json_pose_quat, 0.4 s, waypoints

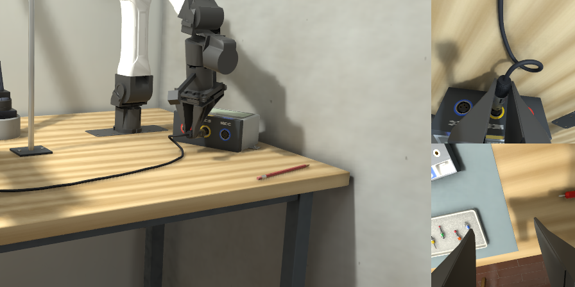R 398 -296 917, -4 3 -100, 5 100 2, 75. L 300 320 847, -13 19 -97, -91 -42 4, 18. Camera 1551 -555 1177, -78 59 -23, 59 81 6
{"right": {"position": [0.398, -0.296, 0.917], "rotation": [0.019, -0.023, -0.999, -0.012], "gripper": 0.075}, "left": {"position": [0.300, 0.320, 0.847], "rotation": [0.046, -0.836, 0.536, 0.110], "gripper": 0.018}}

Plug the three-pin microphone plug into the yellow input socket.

{"left": {"position": [0.301, 0.323, 0.846], "rotation": [0.016, -0.830, 0.533, 0.163], "gripper": 0.008}}
